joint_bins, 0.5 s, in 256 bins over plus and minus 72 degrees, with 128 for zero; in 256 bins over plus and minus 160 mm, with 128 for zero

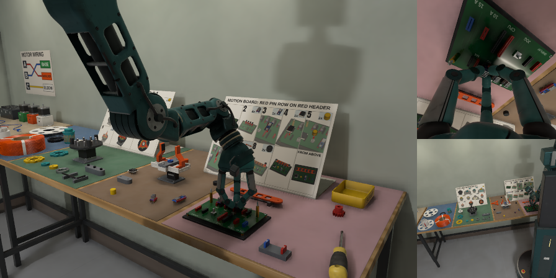R joints -18 20 70 -40 -92 -87, 487 60 38, 1 0 -100, -25 97 0, 9, tips 0 -13 152, 11 6 152, -12 7 152. Torso joints 780. Base. Camera -70 -545 414, 59 77 -24, 79 -61 -2

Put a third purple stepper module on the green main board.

128 127 134 128 125 125 0 128 127 128 127 129 127 128 129 128 128 128 128 128
